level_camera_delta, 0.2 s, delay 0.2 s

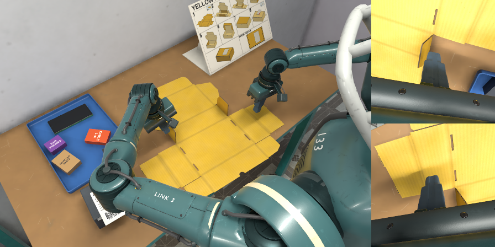R 251 787 702, -9 100 -3, -83 -9 -55, 0. L -70 782 604, 22 96 16, -81 27 -53, 0. Base. Camera 879, 0 78 63, 100 1 0

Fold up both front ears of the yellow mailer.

R567524436504500491501 L508500419490500513501
